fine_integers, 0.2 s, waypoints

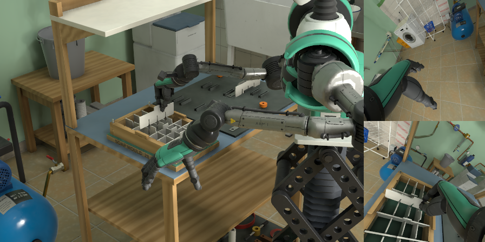R 542 -210 930, 15 5 -99, 78 -62 8, 0, tips 15 39 124, 17 52 126, 6 45 65, -10 42 57, -22 41 52. L 336 449 1069, 0 0 -100, -100 0 0, 96, tips 15 12 123, 21 -106 124, 4 -106 125, -13 -107 122, -28 -104 102. Base. Camera 46 1548 1833, 21 -86 -47, -98 -22 -3
54179,-20962,93026,28040,13563,2497,0,1526,3914,12431,1692,5232,12589,638,4477,6476,-987,4222,5696,-2153,4106,5228,33606,44907,106910,-22207,22198,-51,9600,1509,1201,12308,2106,-10567,12423,400,-10621,12530,-1251,-10689,12154,-2811,-10441,10220,0,0,0

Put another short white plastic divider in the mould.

54266,-20994,92434,27855,13505,2060,0,1697,4802,12136,1841,4381,12290,640,4486,6477,-1000,4200,5710,-2089,4061,5261,33620,44924,106897,-22207,22200,-52,9600,1509,1201,12308,2106,-10567,12423,400,-10621,12530,-1251,-10689,12154,-2811,-10441,10220,5,4,1
